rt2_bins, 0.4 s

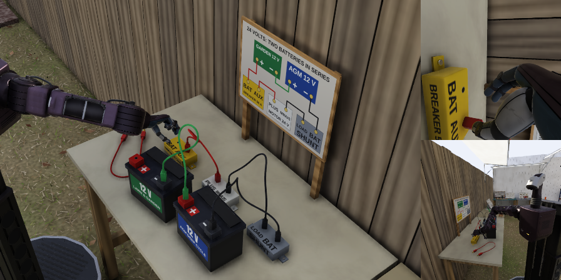R 418 -445 887, 0 -72 -70, 99 -10 10, 38, tips 13 14 104, 20 64 105, 5 65 105, -9 34 55, -18 33 50. Base. Camera -838 -1191 2115, 69 32 -65, 42 -91 0

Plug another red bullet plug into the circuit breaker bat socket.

0 130 140 138 171 104 95 135 128 128 128 128 128 128 128 128 128 128 128 128 128 128 128 128 128 128
